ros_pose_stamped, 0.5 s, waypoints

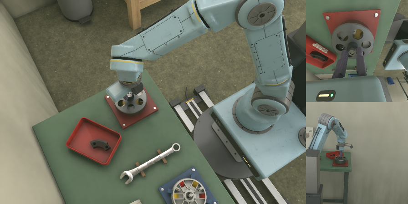R 454 -239 907, 0 0 -100, -99 -17 0, 22. Camera 590 115 1692, -20 -34 -92, -86 51 1
pose: {position: {x: 0.4542, y: -0.2391, z: 0.9068}, orientation: {x: -0.765, y: 0.644, z: -0.002, w: 0.001}}
gripper: {position: 0.0223}

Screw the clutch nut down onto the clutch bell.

pose: {position: {x: 0.4581, y: -0.2334, z: 0.9069}, orientation: {x: -0.529, y: 0.849, z: -0.002, w: 0.001}}
gripper: {position: 0.0000}
